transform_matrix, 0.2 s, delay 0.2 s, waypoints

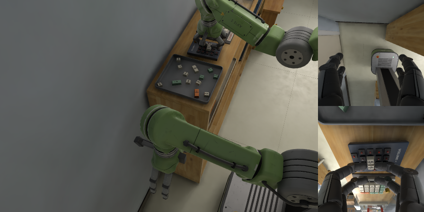R 487 -329 42, 0 -31 -95, 100 2 0, 15, tips 18 -15 131, 18 16 130, -18 15 131, -18 -15 131. L 419 242 63, 0 0 -100, 0 -100 0, 126, tips 18 74 147, 18 -74 147, -18 -74 147, -18 74 147. Base. Camera 284 452 749, 31 -48 -82, -90 -43 -9
right matrix: -0.018 1.000 0.002 0.487 0.951 0.018 -0.308 -0.329 -0.308 -0.003 -0.951 0.042; gripper: 0.015; thumb: 0.018 -0.015 0.131; index: 0.018 0.016 0.130; middle: -0.018 0.015 0.131; ring: -0.018 -0.015 0.131
left matrix: 1.000 0.000 -0.002 0.419 0.000 -1.000 0.001 0.242 -0.002 -0.001 -1.000 0.063; gripper: 0.126; thumb: 0.018 0.074 0.147; index: 0.018 -0.074 0.147; middle: -0.018 -0.074 0.147; ring: -0.018 0.074 0.147
base: 0.000 0.000 0.000

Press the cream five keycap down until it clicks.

right matrix: -0.018 1.000 0.003 0.487 0.951 0.018 -0.309 -0.331 -0.309 -0.003 -0.951 0.040; gripper: 0.004; thumb: 0.018 -0.011 0.130; index: 0.018 0.011 0.129; middle: -0.018 0.008 0.129; ring: -0.018 -0.009 0.129
